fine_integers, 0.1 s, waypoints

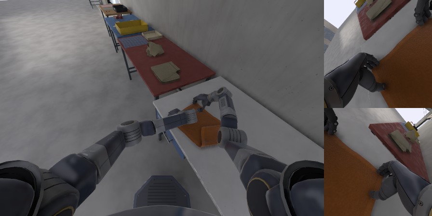R 655 -289 817, 0 0 -100, 76 64 0, 61, tips 15 9 124, 21 85 126, 4 85 125, -12 86 121, -28 88 109. L 527 -105 817, 0 1 -100, -90 -44 -1, 61, tips 14 -8 125, 21 -85 125, 4 -85 125, -12 -85 122, -28 -87 110. Base. Head 0 52. Camera 109 -2 1482, 62 0 -78, 0 -100 0
65506,-28933,81736,13225,28462,-9,6106,1530,864,12438,2052,8481,12567,371,8460,12518,-1229,8563,12133,-2774,8756,10940,52707,-10528,81693,-26576,16627,-1,6135,1437,-834,12458,2122,-8464,12511,438,-8475,12487,-1246,-8529,12198,-2793,-8707,10950,0,0,0,3,9001

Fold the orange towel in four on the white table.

65513,-28930,81343,13119,28581,58,5948,1529,1070,12439,2108,8329,12566,364,8268,12528,-1231,8369,12134,-2769,8556,10940,52571,-10532,81507,-26593,16640,45,5971,1549,-1000,12459,2126,-8216,12562,340,-8281,12586,-1245,-8339,12198,-2787,-8556,10951,20,4,-1,-17,8999
